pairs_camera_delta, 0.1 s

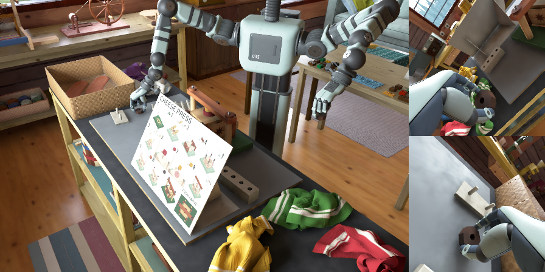R -316 -125 1615, 0 84 55, -98 11 -16, 20, tips 13 14 104, 12 58 105, 5 37 56, -9 34 51. L 391 -74 1133, 0 84 55, 83 -31 47, 21, tips 14 -15 104, 14 -58 105, 5 -38 53, -8 -36 47. Base. Camera 1633, 0 -84 -55

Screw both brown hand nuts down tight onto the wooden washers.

R: position x=+1 y=-6 z=-4 rotation rx=+0.0 ry=-0.4 rz=-0.3 grip=-15 thumb thumb_x=+2 thumb_y=+24 thumb_z=-6 index index_x=+4 index_y=-23 index_z=-8 middle middle_x=+0 middle_y=+0 middle_z=-2 ring ring_x=+0 ring_y=+0 ring_z=-1 | L: position x=+0 y=-1 z=+0 grip=-15 thumb thumb_x=+2 thumb_y=-23 thumb_z=-6 index index_x=+3 index_y=+23 index_z=-8 middle middle_x=+0 middle_y=+0 middle_z=+0 ring ring_x=+0 ring_y=+0 ring_z=+0
